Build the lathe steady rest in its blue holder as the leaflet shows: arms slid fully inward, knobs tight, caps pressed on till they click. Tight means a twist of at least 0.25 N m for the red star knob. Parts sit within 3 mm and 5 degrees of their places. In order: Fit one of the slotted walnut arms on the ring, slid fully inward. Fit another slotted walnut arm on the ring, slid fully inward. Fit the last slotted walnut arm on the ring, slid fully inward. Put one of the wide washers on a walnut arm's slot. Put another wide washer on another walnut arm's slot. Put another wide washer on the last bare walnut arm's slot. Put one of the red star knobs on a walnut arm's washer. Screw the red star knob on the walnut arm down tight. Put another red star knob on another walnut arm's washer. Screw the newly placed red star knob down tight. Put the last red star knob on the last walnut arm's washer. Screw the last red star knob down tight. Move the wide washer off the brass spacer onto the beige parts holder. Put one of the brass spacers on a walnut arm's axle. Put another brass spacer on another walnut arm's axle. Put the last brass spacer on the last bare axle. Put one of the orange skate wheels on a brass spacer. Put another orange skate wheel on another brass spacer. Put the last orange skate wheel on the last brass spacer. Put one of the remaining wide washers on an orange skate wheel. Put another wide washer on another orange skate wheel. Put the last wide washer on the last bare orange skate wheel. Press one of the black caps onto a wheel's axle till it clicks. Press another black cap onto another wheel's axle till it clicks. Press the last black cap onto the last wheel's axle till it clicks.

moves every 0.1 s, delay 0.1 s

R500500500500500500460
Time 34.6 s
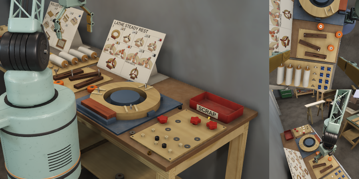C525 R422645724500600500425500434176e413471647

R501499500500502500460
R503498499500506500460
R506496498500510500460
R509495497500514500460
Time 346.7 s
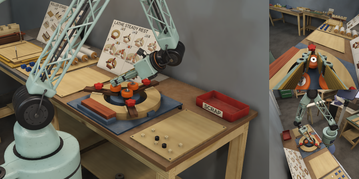C525 R479679652426555539547500588027e487530597

R500498500
R500490500
R501481498499500499500
R507477487496500494500
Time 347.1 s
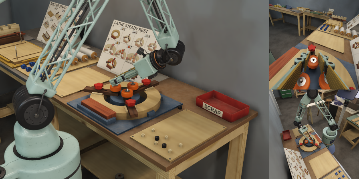C525 R479676652426555539547500588034e484528595

R513477475494500489497
R518487464494499488497
R523500457493499488500
R525507453493500489500
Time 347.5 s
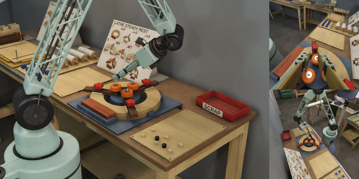C525 R484669643435567536547499588031e472520587

R523508452493499489500
R525510454492499489500
R525510454491499488500
R525509453491499488500
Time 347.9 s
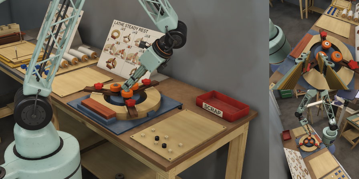C525 R495672622446578531548499588031e466516577

R524509453492498488500
R525510453491498488500
R524509453491499487500
R525509453491499487500
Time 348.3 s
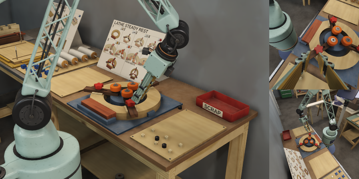C525 R506676602460588523548499588031e462514570

R524509453491499488500
R525509453491499488500
R525508453491500487500
R525509453491500487500
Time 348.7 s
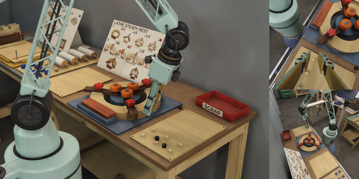C525 R518680579477596514548498588031e457512563

R524509454491499488500
R523509456491499488500
R521507459491500489500
R516506469493500491500
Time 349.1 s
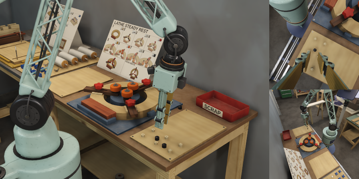C525 R528683562491599507547498588031e456511559

R511504480494500494500
R505502490
hold
hold
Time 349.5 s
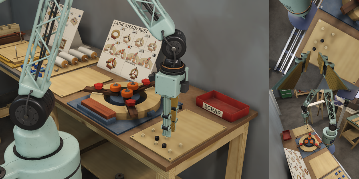C525 R533685552499600501548499588031e456511557

hold
R496508501
R493516503
R491522504500500499500
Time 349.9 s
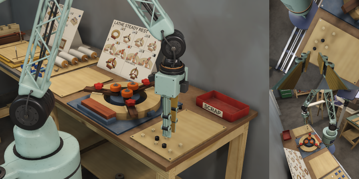C525 R531687552499600500548500588031e457512558

R491524505
R494522504
R498518502
R498514500
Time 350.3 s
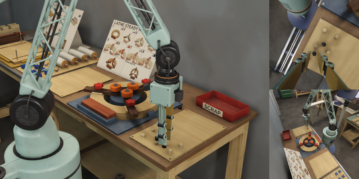C525 R529696554500600500548500588031e462513558

R500510500
R500505500
hold
hold
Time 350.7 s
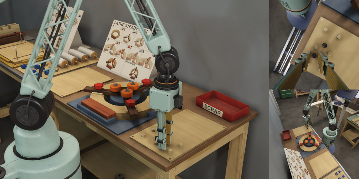C525 R528700554500600500548500588031e467515558

R500500500500500500478
hold
hold
hold
